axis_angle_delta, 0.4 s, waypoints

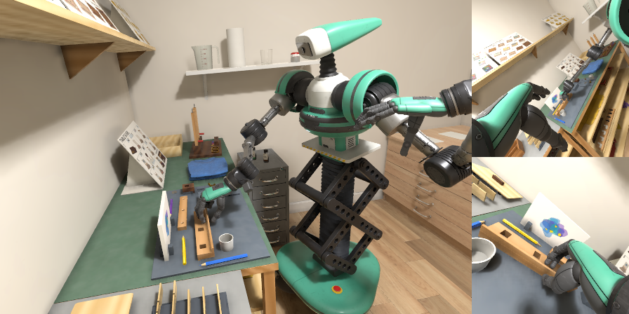R 632 64 802, 26 -7 -96, 93 -25 27, 19, tips 15 30 124, 23 64 125, 6 64 125, -10 40 66, -22 39 60. L 291 432 1109, 28 -40 -87, -49 72 -49, 96, tips 15 12 123, 21 -106 124, 4 -106 125, -13 -107 122, -28 -104 102. Base. Camera 865 849 1315, -39 -86 -34, -90 44 -8

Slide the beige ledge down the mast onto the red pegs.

right position: -0.1 0.0 -0.1; rotation: 0.44 0.90 0.06 0.1; gripper: 1.7; thumb: 0.0 0.2 0.0; index: 0.0 -0.2 0.0; middle: 0.0 -0.2 0.0; ring: 0.0 -0.1 0.0; little: 0.0 0.0 -0.1
left position: 0.0 0.0 0.0; rotation: 0.63 -0.77 -0.11 0.1
base: 0.0 0.0 0.0
